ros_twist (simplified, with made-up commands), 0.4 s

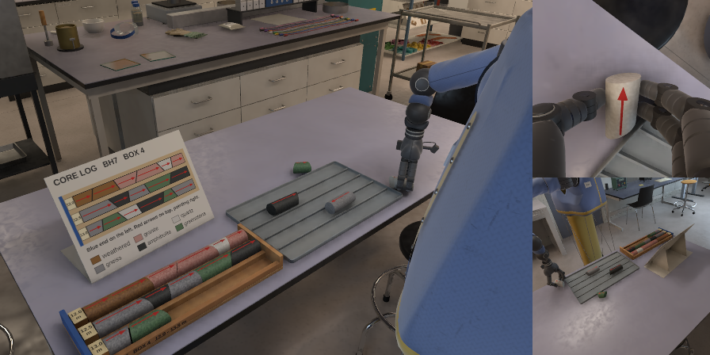R 345 -783 31, 0 0 -100, -17 99 0, 36, tips 0 -29 176, 15 29 178, -15 30 178. Base. Camera 102 650 857, 42 -75 -51, -87 -49 0

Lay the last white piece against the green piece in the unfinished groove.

twist: {linear: {x: 0.002, y: 0.001, z: 0.068}, angular: {x: 0.00, y: 0.00, z: 0.01}}
gripper: {position: 0.021}
thumb: {thumb_x: 0.000, thumb_y: 0.000, thumb_z: 0.000}
index: {index_x: 0.000, index_y: -0.004, index_z: -0.001}
middle: {middle_x: 0.000, middle_y: 0.000, middle_z: 0.000}
cmd_vel: {linear: {x: 0.000, y: 0.000}, angular: {z: 0.000}}
